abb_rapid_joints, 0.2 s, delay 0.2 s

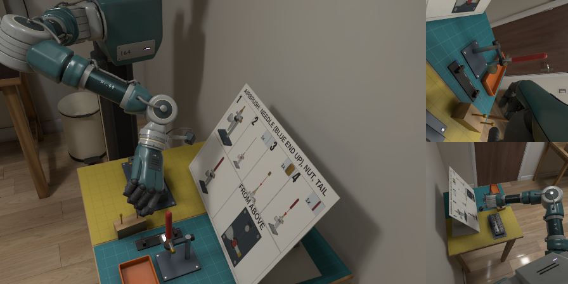R joints 108 32 -124 92 57 -81 66, 628 -225 83, -11 -56 -82, 98 -18 -1, 21, tips 16 22 106, 17 72 108, 6 43 74, -10 40 66, -21 39 60. Torso joints 605. Camera 1161 -407 703, -64 47 -61, 55 83 7
MoveAbsJ [107.6,31.8,-124.1,92.4,56.9,-81.1,65.7], vmax, fine, tool0;
g_MoveTo 20.8;
Set_thumb [16.3,21.8,106.4];
Set_index [16.9,71.9,107.8];
Set_middle [6.3,43.3,74.1];
Set_ring [-9.5,40.2,66.1];
Set_little [-21.5,38.9,59.7];
Set_torso [605.1];

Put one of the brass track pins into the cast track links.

MoveAbsJ [105.8,27.9,-125.2,89.8,54.8,-86.1,63.6], vmax, fine, tool0;
g_MoveTo 13.5;
Set_thumb [17.3,26.8,106.4];
Set_index [16.9,66.9,107.9];
Set_middle [6.3,43.3,74.3];
Set_ring [-9.6,40.2,66.2];
Set_little [-21.3,38.9,59.8];
